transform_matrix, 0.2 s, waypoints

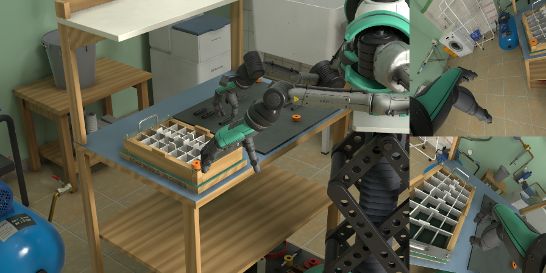R 450 -58 946, 0 -1 -100, 80 -60 0, 35, tips 15 22 124, 24 72 125, 7 72 125, -10 40 66, -21 39 59. L 336 450 1068, 0 0 -100, -100 0 0, 96, tips 15 12 123, 21 -106 124, 4 -106 125, -13 -107 122, -28 -104 102. Base. Camera 88 1728 1833, 21 -86 -47, -97 -22 -3
right matrix: 0.596 0.803 0.000 0.450 0.803 -0.596 -0.007 -0.058 -0.005 0.004 -1.000 0.946; gripper: 0.035; thumb: 0.015 0.022 0.124; index: 0.024 0.072 0.125; middle: 0.007 0.072 0.125; ring: -0.010 0.040 0.066; little: -0.021 0.039 0.059
left matrix: 0.000 -1.000 0.003 0.336 -1.000 0.000 -0.003 0.450 0.003 -0.003 -1.000 1.068; gripper: 0.096; thumb: 0.015 0.012 0.123; index: 0.021 -0.106 0.124; middle: 0.004 -0.106 0.125; ring: -0.013 -0.107 0.122; little: -0.028 -0.104 0.102
base: 0.000 0.000 0.000

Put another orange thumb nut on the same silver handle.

right matrix: 0.612 0.791 -0.001 0.448 0.791 -0.612 -0.007 -0.156 -0.006 0.003 -1.000 0.939; thumb: 0.014 0.021 0.124; index: 0.024 0.073 0.125; little: -0.022 0.039 0.059
left matrix: 0.001 -1.000 0.000 0.337 -1.000 -0.001 0.000 0.449 0.000 0.000 -1.000 1.068
base: 0.000 -0.001 0.000
